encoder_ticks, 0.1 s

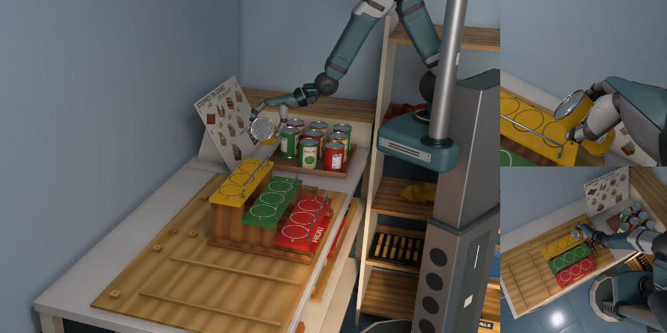R joints -47 21 133 -33 24, 406 407 297, 10 46 -88, 85 43 32, 66, tips 15 6 125, 21 87 125, 4 87 125. Torso joints 805. Base. Camera -896 1641 969, 68 -61 -41, -67 -75 1
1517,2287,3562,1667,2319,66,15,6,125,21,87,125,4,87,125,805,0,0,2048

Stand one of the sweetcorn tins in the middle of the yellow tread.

1504,2299,3566,1613,2412,51,16,39,120,20,65,123,4,73,123,805,0,0,2048
